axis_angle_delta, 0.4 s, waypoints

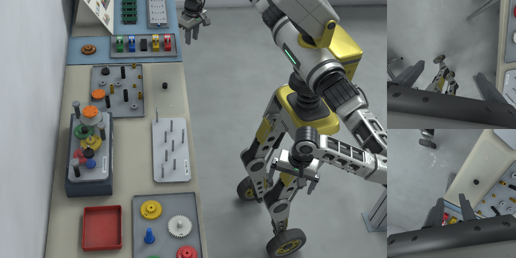R 331 -358 1077, 0 0 -100, 88 47 0, 32. L 297 393 1092, 0 -1 -100, 77 -64 1, 110. Base. Camera 906 1019 2261, -27 -60 -76, -93 35 5

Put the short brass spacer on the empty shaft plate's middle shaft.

right position: 1.2 -8.7 -7.4; rotation: 0.00 0.01 -1.00 25.9; gripper: 3.1
left position: 0.0 0.1 0.0; rotation: 1.00 -0.01 0.09 0.4
